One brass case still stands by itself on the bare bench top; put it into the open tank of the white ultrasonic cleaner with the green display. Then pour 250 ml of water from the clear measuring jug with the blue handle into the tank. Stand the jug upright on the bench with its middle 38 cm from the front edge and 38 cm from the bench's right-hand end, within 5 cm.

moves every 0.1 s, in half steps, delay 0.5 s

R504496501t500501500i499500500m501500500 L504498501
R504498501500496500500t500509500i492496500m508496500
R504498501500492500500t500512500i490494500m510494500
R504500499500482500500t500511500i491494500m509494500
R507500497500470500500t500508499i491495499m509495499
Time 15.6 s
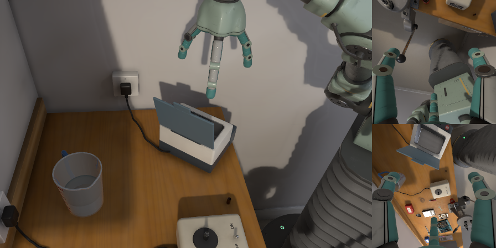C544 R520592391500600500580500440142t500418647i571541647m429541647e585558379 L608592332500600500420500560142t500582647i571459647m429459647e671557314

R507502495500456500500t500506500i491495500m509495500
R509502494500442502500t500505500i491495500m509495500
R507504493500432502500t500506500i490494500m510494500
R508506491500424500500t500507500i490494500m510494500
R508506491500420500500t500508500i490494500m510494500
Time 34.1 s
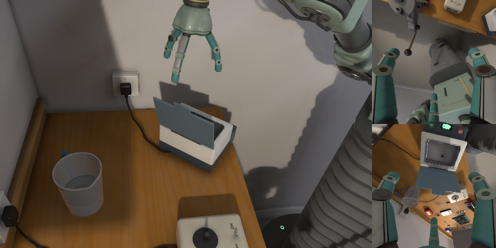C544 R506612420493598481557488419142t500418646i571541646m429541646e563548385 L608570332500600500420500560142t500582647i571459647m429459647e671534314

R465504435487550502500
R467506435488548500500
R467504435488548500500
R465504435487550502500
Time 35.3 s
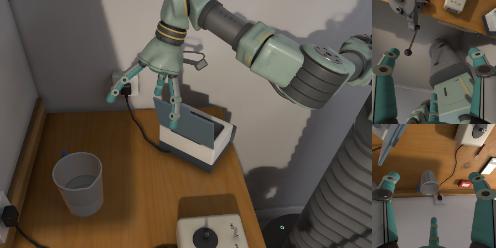C544 R484616385472593477472469409142t500418646i571541646m429541646e560579365 L608570332500600500420500560142t500582647i571459647m429459647e671534314

R435566490489536504500
R434570494489534504500
R434570496487534504500
R438568495487534504500
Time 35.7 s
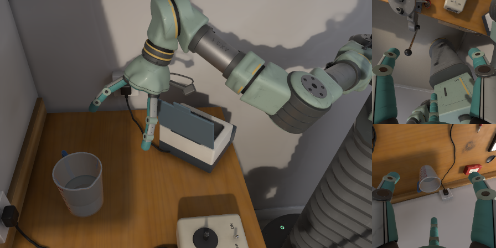C544 R475623377465591479449463422142t500418646i571541646m429541646e557593365 L608570332500600500420500560142t500582647i571459647m429459647e671534314

R442562496489532504500
R450552497491526505500
R460540497493522503500
R474528499493516503500
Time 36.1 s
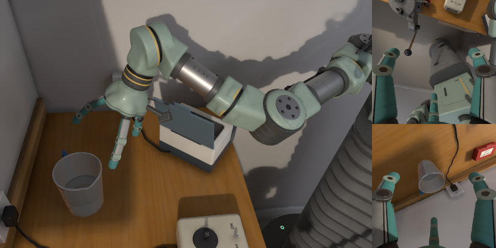C544 R462635376460590482434458438142t500418646i571541646m429541646e551606371 L607570332500600500420500560142t500582647i571459647m429459647e672534314

R486516500
R496506501498504502500
R500498500500502502500
hold
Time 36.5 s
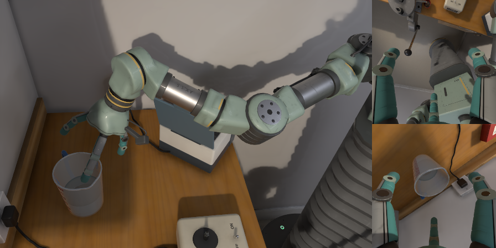C544 R452646375456588484425454453142t500418646i571541646m429541646e546612378 L607570332500600500420500560142t500582647i571459647m429459647e672534314

hold
hold
hold
hold
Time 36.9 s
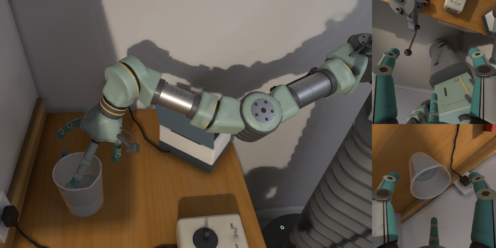C544 R449649375454588485423453457142t500418646i571541646m429541646e545613379 L608570332500600500420500560142t500582647i571459647m429459647e672534314

R506496501
R508494501
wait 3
R504500503
R505506505500498498500
R505516507501498496500
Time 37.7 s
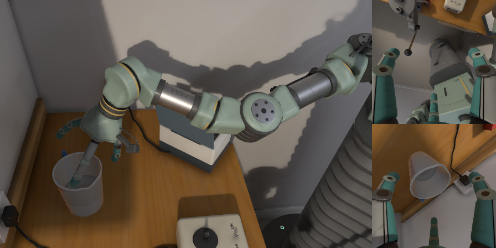C544 R449649375454588485423452457142t500418646i571541646m429541646e546613379 L608570332501600500420500560142t500582647i571459647m429459647e672534314

R505524509499498496500
R503534509499498496500
R501540508499498496500
R495542503501498496500
R492540499
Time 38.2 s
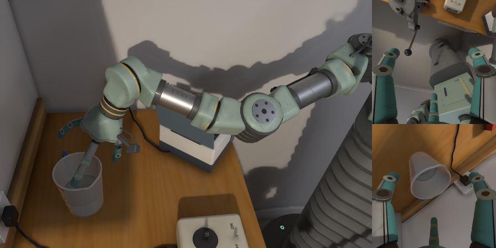C544 R450650375455588485423453456142t500418646i571541646m429541646e545614380 L608570332500600500420500560142t500582647i571459647m429459647e672534314

R489538496500498498500
R489534496
R491530496
R494524497
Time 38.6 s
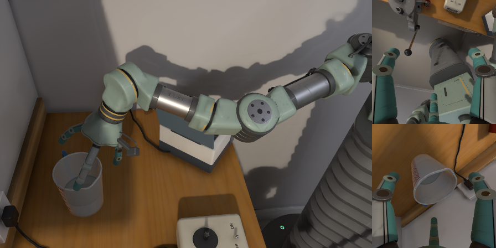C544 R449656377458589484422455456142t500418646i571541646m429541646e544616383 L608570332500600500420500560142t500582647i571459647m429459647e672534314

R496516497
R500508500
R502502500
hold
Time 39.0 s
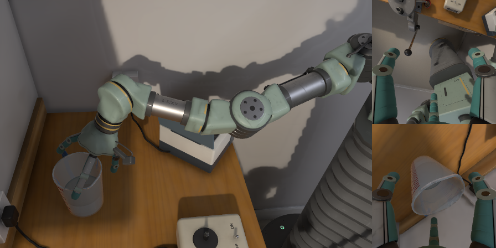C544 R446664376459590484422456455142t500418646i571541646m429541646e541617388 L608570332500600500420500560142t500582647i571459647m429459647e672534314

hold
hold
hold
hold
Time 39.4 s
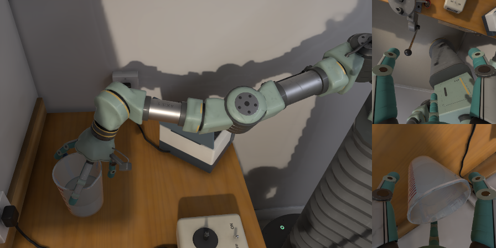C544 R445667375459590484422456455142t500418646i571541646m429541646e540617390 L608570332500600500420500560142t500582647i571459647m429459647e672534314

hold
hold
R508494501
hold
R508496501
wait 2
Rt500509500i492495500m508495500
Rt500513500i489493500m511493500
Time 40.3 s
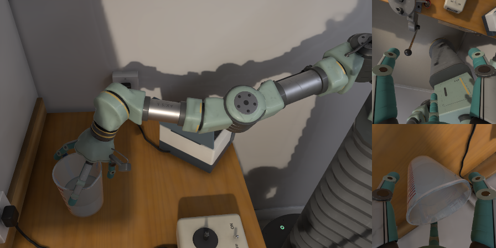C544 R445667375459590484422456455142t500418646i571541646m429541646e540617390 L608570332500600500420500560142t500582647i571459647m429459647e672534314

Rt500512500i490494500m510494500
Rt500508500i490494500m510494500
Rt500506500i490494500m510494500
Rt500505500i490494500m510494500
Rt500505500i502501500m499501500
Rt500501500i498500500m502500500
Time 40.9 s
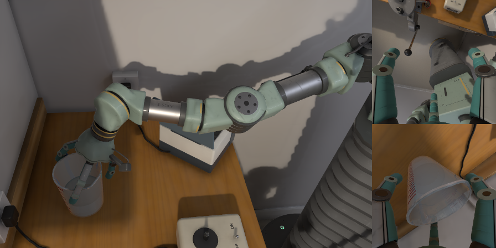C544 R445668375459590484422456455127t500428647i562536647m438536647e540617390 L608570332500600500420500560142t500582647i571459647m429459647e672534314

Rt500506501i483491501m517491501
Rt500517501i467481497m533482497
Rt500527499i458476493m542476493
Ri459478493m541479493
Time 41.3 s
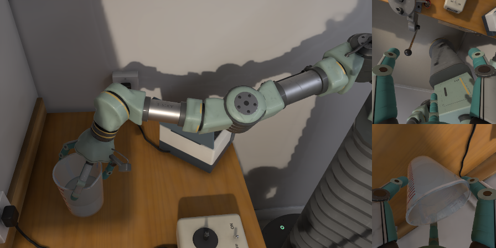C544 R445668375459590484422456455112t500436647i556531646m444531646e540617390 L607570332501600500420500560142t500582647i571459647m429459647e672534314

hold
hold
Rm541480493
hold
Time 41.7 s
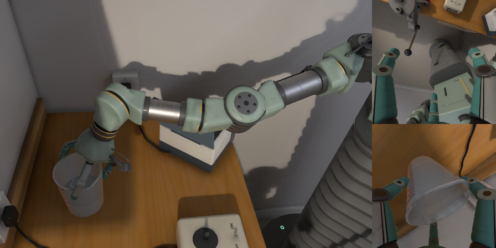C544 R445667375459590484422456455109t500437647i555530646m445530646e540617390 L608570332500600500420500560142t500582647i571459647m429459647e672534314

hold
R508492503
R507484505
R509470508
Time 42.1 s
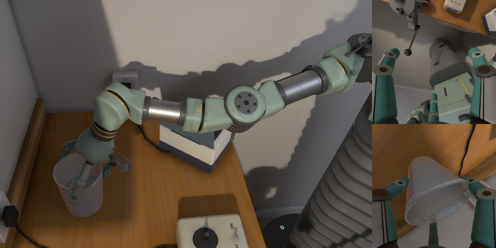C544 R445667375459590484422456455108t500438647i554530646m445529646e540617390 L608570332500600500420500560142t500582647i571459647m429459647e672534314

R509454508
R509444506i459481493m541482493
R511442506
R509452506
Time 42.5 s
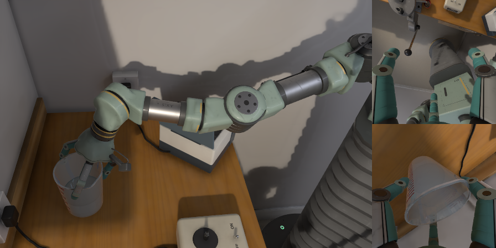C544 R445667375459590484422456455108t500438647i554530646m445529646e540617390 L607570332501600500420500560142t500582647i571459647m429459647e672534314

R509464506
hold
hold
hold
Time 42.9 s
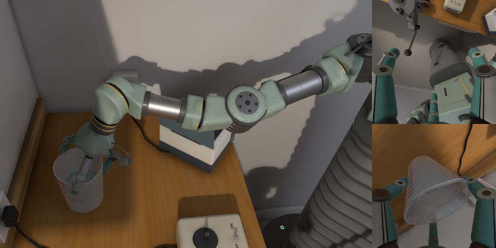C544 R445661376459590484422456455108t500437647i554529646m446529646e540614388 L607570332501600500420500560142t500582647i571459647m429459647e672534314

hold
hold
R509484506502500502500
R511476508i458481493m542483493
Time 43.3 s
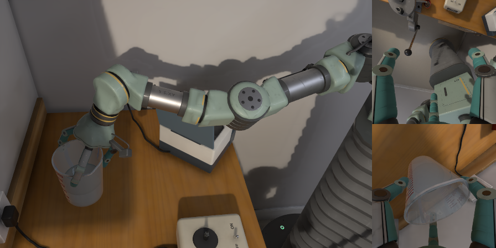C544 R445656376459590484422456455108t500437647i554529646m446529646e540612388 L607570332500600500420500560142t500582647i571459647m429459647e672534314

R512462514503498505500
R515450519503494507500
R517432527505492509500
R522416534506492509500
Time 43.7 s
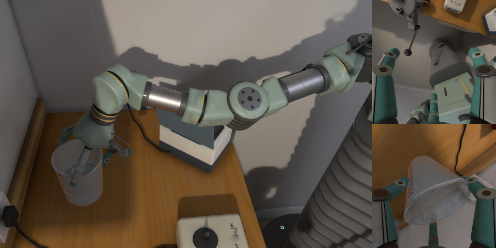C544 R445656376459590484422456455108t500437647i554529646m446529646e540612388 L607570332501600500420500560142t500582647i571459647m429459647e672534314

R523402541508492510500
R525398543510490512500
R527400552510488514500
R528406560511488516500
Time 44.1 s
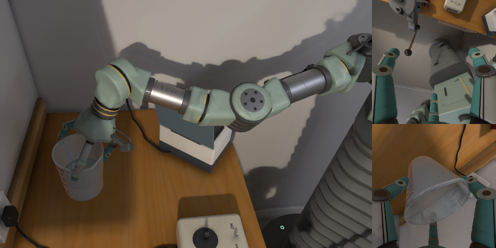C544 R446651379457589484424455453108t500437647i554529646m446529646e542611384 L607570332501600500420500560142t500582647i571459647m429459647e672534314

R533420567513488517500
R534434573513488517500
R538452586515488519500
R540462596516486523500
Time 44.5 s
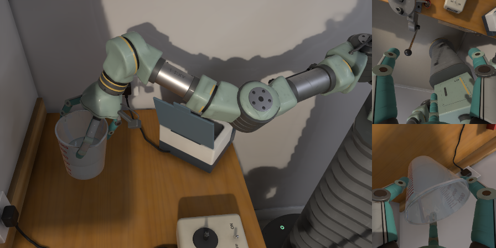C544 R449635386452587486430453446108t500437647i555529646m446529646e544606380 L607570332501600500420500560142t500582647i571459647m429459647e672534314

R545472603518486524500i457482493m542484493
R545478603518486524500
R546482608518486524500
R546484610518486525500
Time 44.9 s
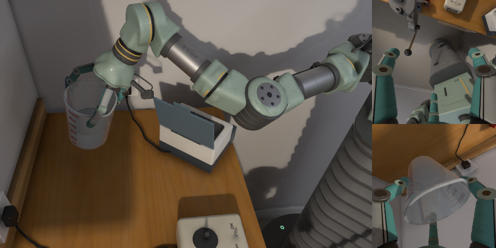C544 R454622398444582488440451437108t500437647i555529646m446529646e545602378 L607570332501600500420500560142t500582647i571459647m429459647e672534314

R548488606518484525500
R552494597516484523500
R557508579517486521500
R562520562515486519500
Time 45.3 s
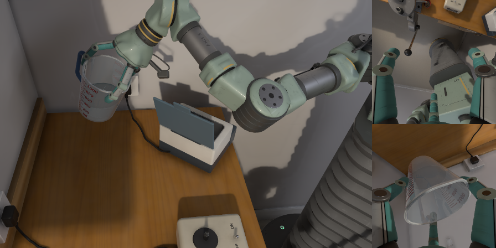C544 R460618416434575491453450428108t500438647i555529646m446529646e545603378 L607570332501600500420500560142t500582647i571459647m429459647e672534314

R570538543513484517500
R576550528512484514500
R581564512510484512500
R583568502508484512500
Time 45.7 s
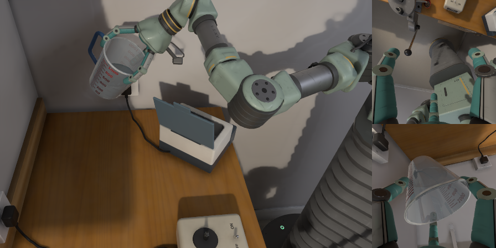C544 R468617434425565491467451419108t500438647i555529646m446529646e543603382 L607570332501600500420500560142t500582647i571459647m429459647e672534314

R580570498508484510500
R575564499508484510500
R563554499507486507500
R553542501505490505500
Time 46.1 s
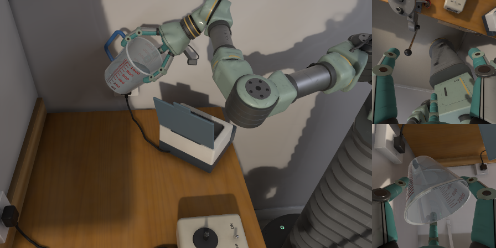C544 R480625442420558488480455413108t500438647i555529646m446529646e543607382 L607570332501600500420500560142t500582647i571459647m429459647e672534314

R539528499503494505500
R528516501504496503500
R518506501t500525499i457483493m542483493
hold
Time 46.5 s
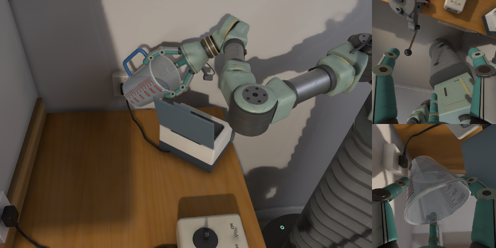C544 R493638441418554483491458410108t500438647i555529646m446529647e543611382 L607570332501600500420500560142t500582647i571459647m429459647e672534314

R506494501500498502500
hold
hold
hold
